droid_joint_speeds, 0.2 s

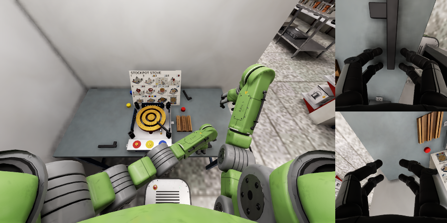R joints 19 -17 87 59 118 150 29, 507 -345 327, 26 -9 -96, 33 95 0, 34, tips 18 -25 146, 18 25 146, -18 25 146, -18 -25 146. L joints -55 18 42 15 26 -90 89, 367 -218 15, 0 0 -100, -99 -12 0, 36, tips 19 26 146, 18 -26 146, -18 -25 146, -18 26 146. Torso joints 824. Base. Head 0 55. Camera 105 -2 840, 57 0 -82, 0 -100 0

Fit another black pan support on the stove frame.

[0.00, 0.00, 0.00, 0.00, 0.00, 0.00, 0.00, 0.75, 0.000, 0.011, -0.003, 0.000, -0.017, -0.002, 0.000, -0.016, -0.002, 0.000, 0.018, -0.002, 0.00, 0.00, -0.01, 0.00, 0.00, 0.01, 0.00, 0.76, 0.000, -0.026, 0.000, 0.000, 0.023, 0.000, 0.000, 0.023, 0.000, 0.000, -0.024, -0.001, 0.001, 0.000, 0.000, 0.00, 0.00, 0.00]
